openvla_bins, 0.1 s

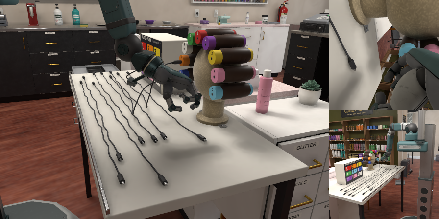R 62 5 742, 30 91 -30, 91 -17 37, 13, tips 17 27 106, 17 67 108, 7 44 74. Camera 370, 2 -93 -36

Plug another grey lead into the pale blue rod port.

128 135 131 128 128 128 36 128 128 128 128 128 128 128 128 128
